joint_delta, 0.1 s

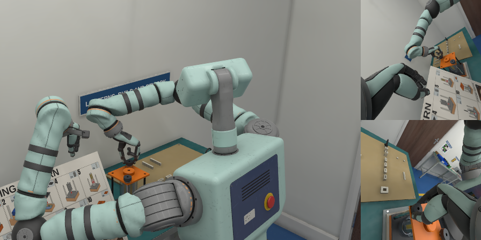R joints 114 31 -96 73 -111 144 -34, 477 -77 171, 1 0 -100, -78 -63 -1, 10, tips 10 22 104, 13 53 105, 6 37 54. L joints 60 52 8 123 139 -132 59, 426 200 324, 10 -14 -99, -58 80 -17, 9, tips 13 -29 105, 18 -50 105, 4 -50 106. Torso joints 202. Base. Camera -573 1013 957, 57 -73 -39, -78 -63 5

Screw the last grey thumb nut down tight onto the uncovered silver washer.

R470511537479519505596490t508533486i505471485m500500500 L500500500500500500500499i500500499m500500500 B500500500
